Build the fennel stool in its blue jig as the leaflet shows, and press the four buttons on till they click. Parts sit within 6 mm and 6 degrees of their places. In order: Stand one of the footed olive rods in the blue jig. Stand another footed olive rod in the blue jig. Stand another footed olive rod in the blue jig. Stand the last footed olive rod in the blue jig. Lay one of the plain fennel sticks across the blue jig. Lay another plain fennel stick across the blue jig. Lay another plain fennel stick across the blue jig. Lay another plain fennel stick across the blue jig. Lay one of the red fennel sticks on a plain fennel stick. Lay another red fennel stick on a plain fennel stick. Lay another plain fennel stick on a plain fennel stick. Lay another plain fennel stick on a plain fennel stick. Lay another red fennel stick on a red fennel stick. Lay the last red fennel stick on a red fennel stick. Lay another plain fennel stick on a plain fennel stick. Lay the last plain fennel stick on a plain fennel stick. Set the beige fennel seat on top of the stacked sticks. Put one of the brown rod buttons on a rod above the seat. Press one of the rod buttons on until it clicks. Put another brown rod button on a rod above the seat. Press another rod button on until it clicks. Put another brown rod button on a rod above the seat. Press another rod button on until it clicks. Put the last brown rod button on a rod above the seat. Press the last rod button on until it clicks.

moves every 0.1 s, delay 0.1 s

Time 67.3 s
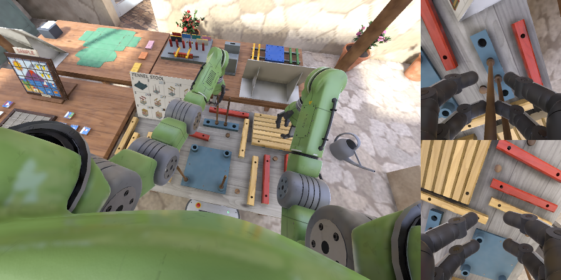C564 R579640333500600499521499402027t519478646i518522646m482522647r482478646e558603263 L507665393500600500559500580028t518522647i518478647m482490643r482510643e479600321

L499490498
L499487497
L499484495
L499483490499501500500
L500481486499503500500
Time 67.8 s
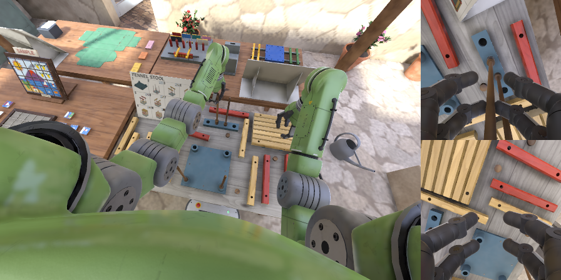C564 R579640333500600499521499402027t519478646i518522646m482522647r482478646e558603263 L507661393500600501559499580028t518522647i518478647m482490643r482510643e478599320

L501481479500505500500
L503481472500508500500
L505484465499511500500
L507487460499514501500
L509491455499516501500
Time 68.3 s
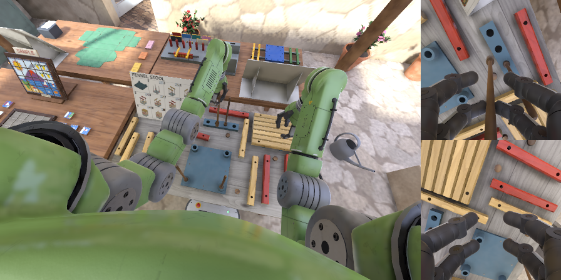C564 R579640333500600499521499402027t519478646i518522646m482522647r482478646e558603263 L508650381501600501568499573028t518522647i518478647m482490643r482510643e477601311

L512494452499518501500
L515498451499519500500
L517501452499518500500
L517505455499516501500
L516507460498514501500
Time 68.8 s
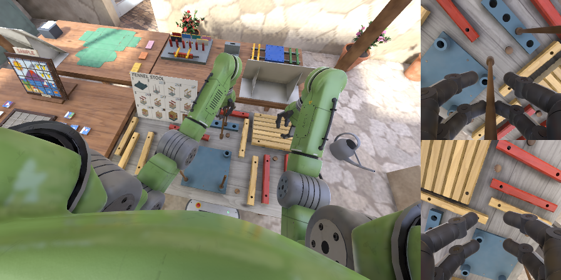C564 R579640333500600499521499402027t519478646i518522646m482522647r482478646e558603264 L515648358501600501587499549028t518522647i518478647m482490643r482510643e476605293

L515507465498511500500
L512506472499508500500
L508506479499505500500
L506505485
L503503490
